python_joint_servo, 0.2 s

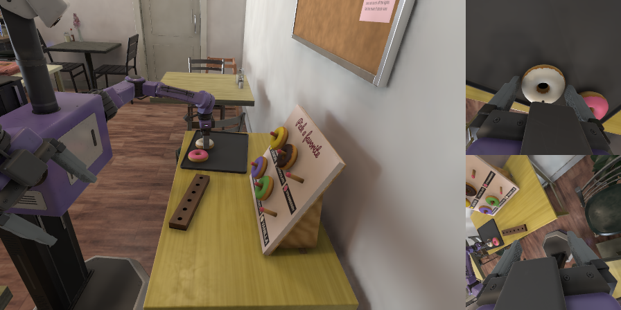R joints 152 94 83 112 1 -149 111, 339 -394 372, 36 31 -88, -20 -89 -40, 94. L joints 118 91 57 103 -60 -102 59, 429 490 34, 0 0 -100, 24 -97 0, 94. Torso joints 622. Camera 594 -702 658, -2 87 -50, 100 5 5
right.servo_j([2.656, 1.632, 1.451, 1.953, 0.009, -2.597, 1.934])
right.gripper.move(0.094)
left.servo_j([2.062, 1.582, 0.987, 1.806, -1.044, -1.782, 1.027])
left.gripper.move(0.094)
torso.move(0.622)

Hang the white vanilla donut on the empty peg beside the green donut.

left.servo_j([2.053, 1.580, 0.978, 1.804, -1.059, -1.757, 1.017])
